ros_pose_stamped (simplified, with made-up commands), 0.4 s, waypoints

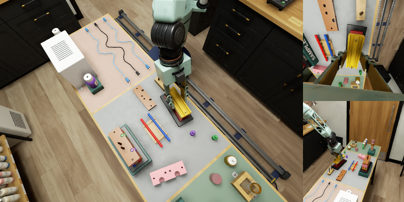R 757 127 108, 27 22 -94, -63 78 0, 53. Base. Camera 1055 95 815, -36 -12 -93, -19 98 -6
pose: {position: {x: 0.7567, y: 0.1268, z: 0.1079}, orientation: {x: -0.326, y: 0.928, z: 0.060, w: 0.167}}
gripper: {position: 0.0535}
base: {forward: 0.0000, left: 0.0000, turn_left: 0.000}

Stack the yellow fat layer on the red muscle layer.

pose: {position: {x: 0.7567, y: 0.1268, z: 0.0712}, orientation: {x: -0.326, y: 0.929, z: 0.060, w: 0.167}}
gripper: {position: 0.0437}
